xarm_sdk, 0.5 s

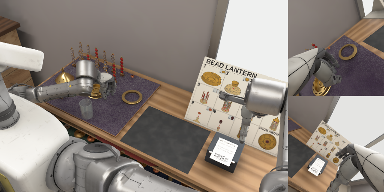R 474 -500 322, -1 0 -100, 100 0 -1, 104, tips 9 -10 133, 25 112 135, 6 113 135, -11 113 131. L 604 125 59, 0 1 -100, -100 4 0, 19, tips 15 -30 134, 25 -71 136, 6 -57 136, -11 -61 131. Base. Camera -176 -509 939, 65 37 -67, 50 -86 2
right.set_servo_cartesian([474.1, -499.6, 321.7, -179.7, 0.0, 89.9])
right.set_gripper_position(850)
right.move_thumb(8.8, -10.0, 133.1)
right.move_index(24.8, 112.3, 134.9)
right.move_middle(6.5, 112.7, 135.3)
right.move_ring(-11.4, 113.1, 131.3)
left.set_servo_cartesian([603.9, 124.7, 59.0, -180.0, 0.5, -92.5])
left.set_gripper_position(153)
left.move_thumb(15.1, -29.6, 134.0)
left.move_index(24.6, -71.5, 135.6)
left.move_middle(6.2, -57.4, 135.8)
left.move_ring(-11.0, -61.4, 131.3)
base.move(0.0, 0.0, 0.0)

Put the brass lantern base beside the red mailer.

right.set_servo_cartesian([474.1, -499.5, 321.8, -179.7, 0.0, 89.9])
right.move_thumb(8.8, -9.9, 133.1)
right.move_index(24.9, 112.2, 134.9)
right.move_middle(6.5, 112.7, 135.4)
right.move_ring(-11.4, 113.0, 131.4)
left.set_gripper_position(11)
left.move_thumb(16.7, -40.9, 134.8)
left.move_index(24.6, -59.8, 135.7)
left.move_middle(6.1, -55.3, 135.6)
left.move_ring(-11.0, -54.9, 131.4)
base.move(0.1, 0.1, 0.0)
